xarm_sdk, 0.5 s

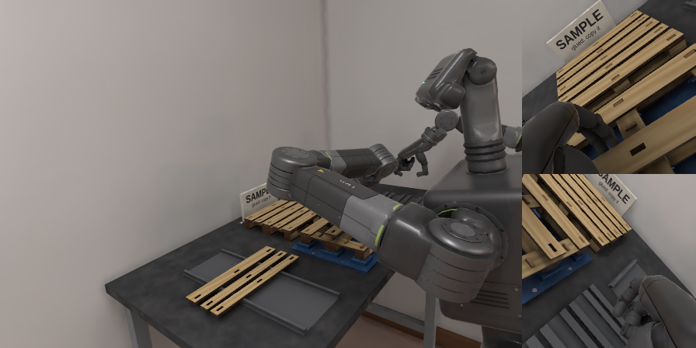R 346 -451 126, 0 0 -100, 96 29 0, 27, tips 16 18 107, 16 76 108, 6 44 74, -10 40 66, -22 39 59. L 413 -134 75, -1 -6 -100, -100 -1 1, 32, tips 16 -22 125, 24 -69 126, 6 -69 125, -10 -43 56, -22 -42 51. Base. Camera -46 737 502, 65 -71 -27, -75 -66 -8
right.set_servo_cartesian([345.9, -451.2, 126.1, 179.8, -0.2, 107.2])
right.set_gripper_position(239)
right.move_thumb(16.0, 18.0, 106.6)
right.move_index(16.2, 76.1, 107.8)
right.move_middle(6.3, 44.0, 74.3)
right.move_ring(-9.8, 39.8, 65.9)
right.move_little(-21.6, 39.3, 59.2)
left.set_servo_cartesian([412.6, -134.4, 74.6, 179.6, -3.4, -89.5])
left.set_gripper_position(282)
left.move_thumb(15.5, -22.0, 124.6)
left.move_index(24.0, -68.6, 125.8)
left.move_middle(6.4, -69.0, 125.2)
left.move_ring(-10.0, -43.0, 55.7)
left.move_little(-21.9, -42.0, 51.1)
base.move(0.0, 0.0, 0.0)

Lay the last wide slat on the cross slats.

right.set_servo_cartesian([345.9, -451.3, 126.1, 179.8, -0.2, 107.2])
right.set_gripper_position(240)
right.move_thumb(15.9, 18.1, 106.6)
right.move_index(16.2, 76.2, 107.8)
right.move_middle(6.3, 44.0, 74.4)
right.move_ring(-9.8, 39.7, 66.3)
right.move_little(-21.6, 38.7, 59.4)
left.set_servo_cartesian([414.7, -134.0, 68.5, 180.3, -3.5, -89.6])
left.set_gripper_position(149)
left.move_thumb(16.0, -33.4, 122.5)
left.move_index(23.3, -61.6, 123.8)
left.move_middle(6.0, -64.5, 124.3)
left.move_ring(-10.1, -43.2, 55.5)
left.move_little(-21.6, -42.0, 51.2)
base.move(0.1, -0.2, 0.0)
